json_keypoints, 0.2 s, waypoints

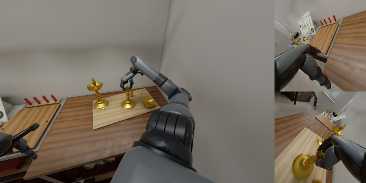R 407 -581 192, -1 0 -100, 77 63 -1, 26, tips 17 26 123, 25 68 124, 6 69 124, -13 40 61. L 606 -18 159, 0 0 -100, -100 0 0, 96, tips 17 13 122, 29 -106 123, 6 -107 125, -18 -107 121. Base. Head -65 38. Camera 87 -79 618, 33 -72 -61, -91 -42 0
{"right": {"points": [408.2, -581.2, 312.4, 389.5, -595.7, 192.6, 424.8, -566.7, 192.3], "thumb": [16.5, 26.4, 123.0], "index": [25.5, 68.5, 124.3], "middle": [5.6, 68.6, 123.8], "ring": [-13.2, 40.4, 61.3]}, "left": {"points": [606.2, -18.3, 278.9, 548.0, -18.2, 159.0, 664.0, -18.2, 158.8], "thumb": [16.9, 12.6, 122.0], "index": [29.1, -106.0, 123.5], "middle": [5.6, -106.9, 124.6], "ring": [-18.0, -107.0, 121.0]}, "base": [0.0, 0.0, 0.000], "head": [-1.135, 0.658]}

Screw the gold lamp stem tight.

{"right": {"points": [408.5, -580.9, 313.2, 392.6, -584.2, 193.4, 422.7, -578.1, 193.1], "thumb": [18.5, 46.3, 117.0], "index": [24.5, 56.9, 121.3], "middle": [5.6, 58.6, 120.8], "ring": [-13.2, 40.4, 59.1]}, "left": {"points": [605.7, -18.1, 279.4, 547.7, -18.1, 159.4, 663.7, -18.1, 159.4]}, "base": [0.1, 0.0, 0.000]}
